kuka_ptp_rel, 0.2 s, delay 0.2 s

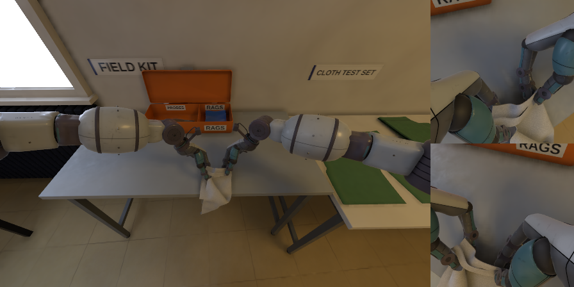R joints 92 45 -89 102 90 -61 56, 605 -52 863, -63 36 -68, 77 22 -60, 0, tips 21 49 152, 30 68 154, 6 69 153. L joints 107 44 -110 106 97 -48 60, 583 39 862, -64 -37 -68, -77 21 61, 0, tips 21 -49 153, 29 -70 154, 6 -69 154. Torso joints 482. Base. Head 0 45. Camera 196 0 1448, 71 0 -71, 0 -100 0

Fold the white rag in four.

; hold
